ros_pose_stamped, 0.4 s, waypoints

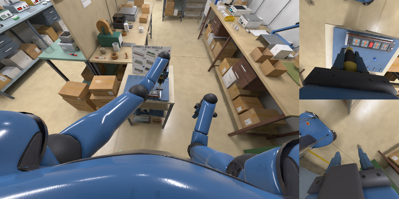R 466 -337 98, 0 0 -100, 83 -56 0, 56. L 679 -31 226, 0 1 -100, 1 100 1, 30. Base. Camera 99 6 845, 53 5 -84, 9 -100 0
right_pose: {position: {x: 0.4663, y: -0.3369, z: 0.0984}, orientation: {x: 0.883, y: 0.469, z: -0.001, w: 0.000}}
right_gripper: {position: 0.0563}
left_pose: {position: {x: 0.6787, y: -0.0309, z: 0.2260}, orientation: {x: 0.003, y: 1.000, z: 0.004, w: 0.002}}
left_gripper: {position: 0.0296}
base: {forward: 0.0000, left: 0.0000, turn_left: 0.000}

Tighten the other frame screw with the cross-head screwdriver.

right_pose: {position: {x: 0.4663, y: -0.3370, z: 0.0983}, orientation: {x: 0.883, y: 0.469, z: -0.001, w: 0.000}}
left_pose: {position: {x: 0.6794, y: -0.0295, z: 0.2270}, orientation: {x: -0.448, y: 0.894, z: 0.002, w: 0.001}}
left_gripper: {position: 0.0008}
base: {forward: -0.0001, left: 0.0000, turn_left: 0.000}
